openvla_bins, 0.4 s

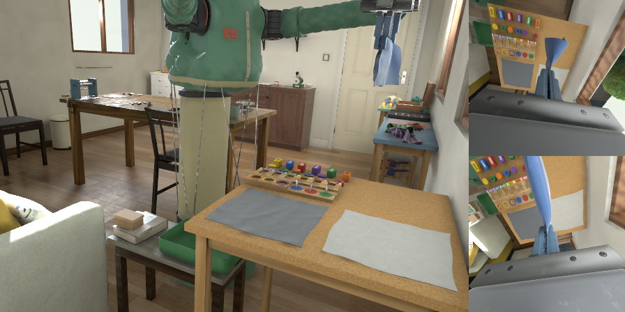R 350 -269 822, -5 96 28, 86 18 -47, 3. L 431 -323 947, -5 96 28, 86 18 -47, 2. Base. Camera 1151, 5 -96 -28

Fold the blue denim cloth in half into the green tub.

125 127 128 128 128 127 0 125 126 128 128 128 127 1 64 69 119
